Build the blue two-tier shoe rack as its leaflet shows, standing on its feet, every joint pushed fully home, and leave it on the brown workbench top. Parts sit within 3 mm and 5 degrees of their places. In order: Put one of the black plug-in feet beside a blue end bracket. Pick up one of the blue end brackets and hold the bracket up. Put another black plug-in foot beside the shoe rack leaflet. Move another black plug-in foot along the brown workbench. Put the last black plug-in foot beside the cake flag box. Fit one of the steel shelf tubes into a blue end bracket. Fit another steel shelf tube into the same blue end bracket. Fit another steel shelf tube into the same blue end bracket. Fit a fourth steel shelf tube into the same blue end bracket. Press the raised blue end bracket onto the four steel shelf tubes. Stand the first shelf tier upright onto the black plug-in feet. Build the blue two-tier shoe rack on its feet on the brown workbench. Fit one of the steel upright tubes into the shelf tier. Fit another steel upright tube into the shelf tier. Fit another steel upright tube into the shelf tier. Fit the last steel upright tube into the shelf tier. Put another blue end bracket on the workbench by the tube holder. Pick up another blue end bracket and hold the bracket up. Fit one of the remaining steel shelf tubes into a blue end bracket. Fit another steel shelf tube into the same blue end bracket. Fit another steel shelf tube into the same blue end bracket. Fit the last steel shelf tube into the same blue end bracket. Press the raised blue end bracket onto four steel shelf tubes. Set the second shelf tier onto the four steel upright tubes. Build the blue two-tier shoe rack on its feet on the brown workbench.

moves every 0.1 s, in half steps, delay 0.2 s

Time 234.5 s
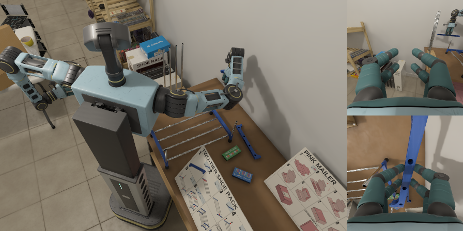C554 R580767501500600500596500528013t519493630i519522631m481516631r481486631e561713426 L358754492576499566566501424026t519521631i519479631m481479631r481521631e322679453

R427460486500538502500
R398460480500552502500
R376468476500562502500
R360490470498568502500
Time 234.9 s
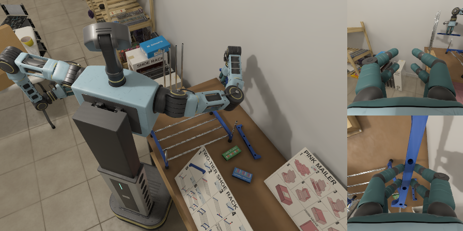C554 R570762499500600500600500510013t519493630i519522631m481516631r481486631e562712423 L358754492576499566566501424026t519521631i519479631m481479631r481521631e322679453

R357510468498570502500
R357536464498570502500
R359556462498568502500
R364576461500564502500
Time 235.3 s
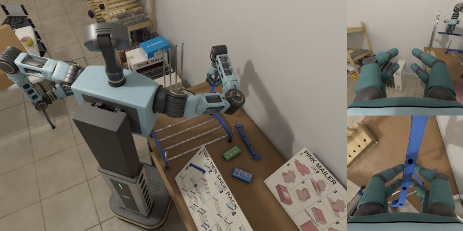C554 R548762495501600500596499472013t519493630i519522631m481516631r481486631e562716420 L358754492576499566566501424026t519521631i519479631m481479631r481521631e322679453

R370588461500560502500
R379602462500556502500
R389610463500554502500
R401620465500550502500
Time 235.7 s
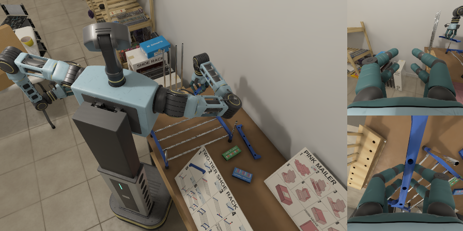C554 R529773490501600500583499444013t519493630i519522631m481516631r481486631e558724420 L358754492576499566566501425026t519521631i519479631m481479631r481521631e322679453

R411626466500546502500e453568493
R425622469500540500500t500508497m500482493r500514495
R441610473500534500500
R458586477500524500500
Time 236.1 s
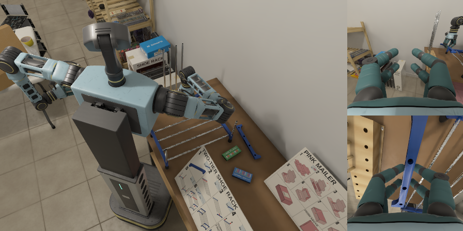C554 R511796484500600499562499421013t519493630i519522631m481516631r481486631e551734420 L358754492576499566566501425026t519521631i519479631m481479631r481521631e322679453

R474562483502516500500
R485536488502510500500
hold
R498506496
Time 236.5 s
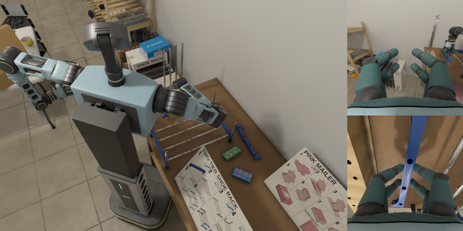C554 R506808482500600499552499415013t519492631i519522631m481515631r481486631e547740419 L358754492576499566566501424026t519521631i519479631m481479631r481521631e322679453

hold
R502500498
hold
hold
